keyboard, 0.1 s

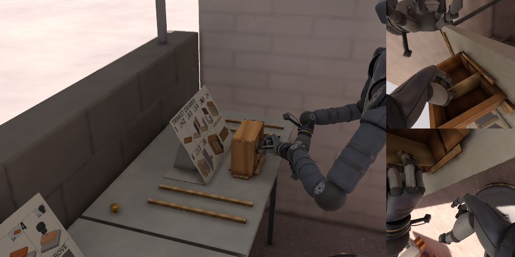R 411 882 1450, -7 5 -100, -43 90 8, 54, tips 15 0 125, 15 94 125, 6 44 74, -10 40 66, -21 39 60. L 238 847 1490, -89 25 39, -41 -7 -91, 3, tips 16 -37 124, 24 -56 125, 5 -55 125, -10 -43 56, -21 -39 53. Base. Camera 946, -1 45 89, 100 3 0

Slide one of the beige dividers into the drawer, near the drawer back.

L> a2 x3
